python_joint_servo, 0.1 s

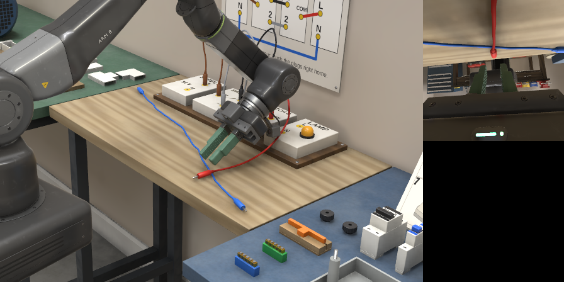R joints 10 69 61 4 102 4, 495 -127 846, -77 20 -61, -25 -97 0, 23. Torso joints 474. Base. Camera -528 -939 1473, 71 57 -41, 63 -77 3
arm.servo_j([0.171, 1.203, 1.064, 0.067, 1.787, 0.068])
arm.gripper.move(0.023)
torso.move(0.474)
base.move(0.000, 0.000, 0.000)

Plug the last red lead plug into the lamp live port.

arm.servo_j([0.170, 1.218, 1.086, 0.069, 1.738, 0.064])
